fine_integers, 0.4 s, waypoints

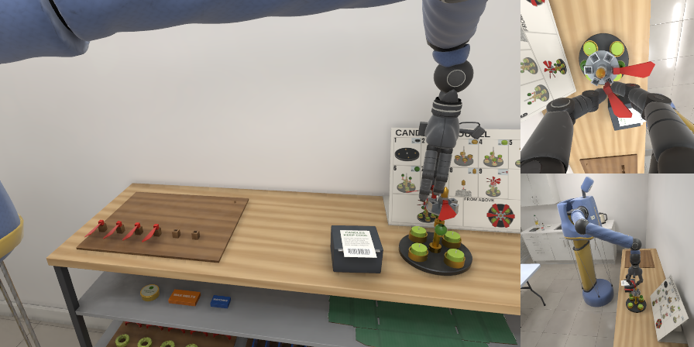R 830 -686 213, -1 3 -100, -100 -7 1, 25, tips 0 -12 176, 15 15 177, -15 54 178. Base. Camera -92 -703 638, 80 43 -41, 45 -89 -5
83042,-68580,21342,-22826,21320,455,2467,0,-1227,17641,1517,1538,17696,-1517,5443,17837,0,0,0

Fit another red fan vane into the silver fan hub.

82862,-68613,20765,-22972,20980,556,2148,0,-1141,17588,1517,1200,17586,-1517,5418,17799,0,0,1
